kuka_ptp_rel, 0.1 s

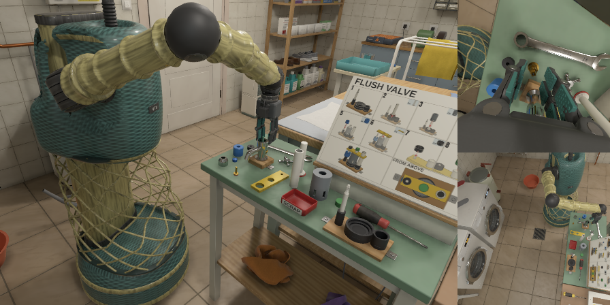R joints 116 12 65 108 110 65 9, 607 148 75, 1 1 -100, 98 -21 1, 36. Torso joints 515. Camera 880 -894 587, -33 81 -48, 92 40 3

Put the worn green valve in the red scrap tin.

PTP_REL {A1 2.29, A2 1.22, A3 -0.43, A4 1.40, A5 -0.50, A6 -1.68, A7 8.03}
